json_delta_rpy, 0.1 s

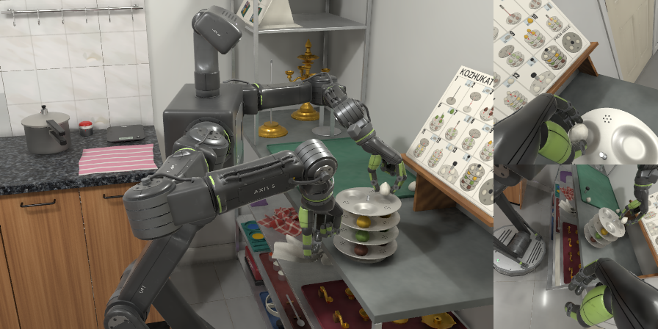R 279 -379 223, -7 -22 -97, 26 94 -23, 18, tips 15 31 124, 23 63 126, 6 63 125, -10 40 66, -21 39 60. L 489 4 191, 1 -12 -99, -99 14 -2, 24, tips 15 -27 124, 24 -66 125, 6 -66 125, -10 -43 56, -22 -42 51. Base. Camera 238 -1361 800, -8 92 -37, 100 8 -1

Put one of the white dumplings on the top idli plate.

{"left": {"position": {"x": -0.3, "y": 0.5, "z": -5.5}, "grip": 0.09}}
